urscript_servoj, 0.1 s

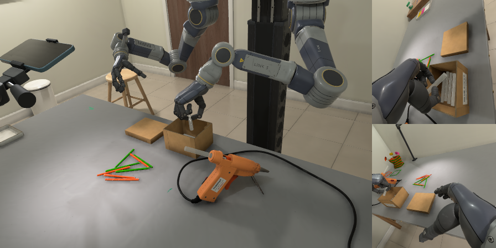R joints 91 42 -53 93 95 -91 5, 409 -343 142, -1 81 -59, 100 1 0, 96, tips 15 -12 123, 21 106 124, 4 107 126, -12 107 122, -28 104 102. L joints 27 63 -73 97 53 -72 4, 504 4 95, 11 8 -99, -58 82 0, 1, tips 18 -34 107, 19 -55 108, 6 -44 66, -10 -42 58, -22 -41 53. Torso joints 470. Camera 1135 519 551, -66 -56 -50, -60 79 -9
servoj([1.5922, 0.7246, -0.9170, 1.6150, 1.6602, -1.5944, 0.0902]) # right
rq_move(0) # right
set_thumb([0.015, -0.012, 0.123]) # right
set_index([0.021, 0.106, 0.124]) # right
set_middle([0.004, 0.107, 0.126]) # right
set_ring([-0.012, 0.107, 0.122]) # right
set_little([-0.028, 0.104, 0.102]) # right
servoj([0.4685, 1.0970, -1.2677, 1.6946, 0.9187, -1.2608, 0.0721]) # left
rq_move(253) # left
set_thumb([0.018, -0.034, 0.107]) # left
set_index([0.019, -0.055, 0.108]) # left
set_middle([0.006, -0.044, 0.066]) # left
set_ring([-0.010, -0.042, 0.058]) # left
set_little([-0.022, -0.041, 0.053]) # left
set_torso([0.470])

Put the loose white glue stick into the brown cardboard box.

set_thumb([0.015, -0.013, 0.123]) # right
set_ring([-0.012, 0.106, 0.122]) # right
set_little([-0.028, 0.105, 0.102]) # right
servoj([0.4692, 1.0914, -1.2710, 1.6915, 0.9140, -1.2563, 0.0706]) # left
rq_move(255) # left
set_thumb([0.018, -0.038, 0.105]) # left
set_index([0.020, -0.052, 0.106]) # left
set_middle([0.006, -0.044, 0.065]) # left
